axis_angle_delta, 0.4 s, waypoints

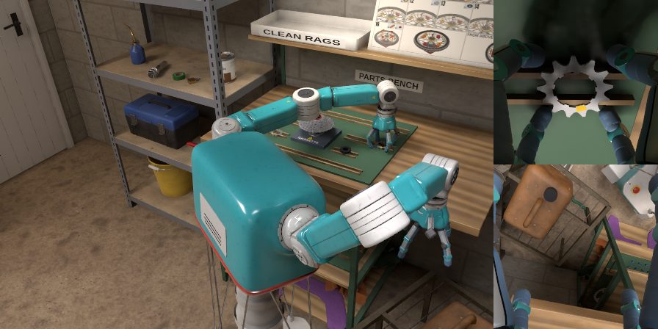R 294 -384 1002, 0 0 -100, 0 100 0, 126, tips 0 -73 123, 72 0 123, 0 72 123, -72 0 123. L 642 185 882, 0 1 -100, 96 -29 0, 65, tips 0 39 123, 39 0 123, 0 -39 123, -39 0 123. Base. Camera -417 -983 1824, 33 77 -55, 90 -44 -7

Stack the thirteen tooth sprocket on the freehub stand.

right position: 0.0 0.0 0.0; index: 0.0 0.0 0.0; ring: 0.0 0.0 0.0
left position: 0.0 0.0 0.2; rotation: 1.00 -0.07 0.00 0.1; gripper: 4.2; thumb: 0.0 -0.8 0.0; index: -0.7 0.0 0.0; middle: 0.0 0.7 0.0; ring: 0.7 0.0 0.0
base: 0.0 0.0 0.0
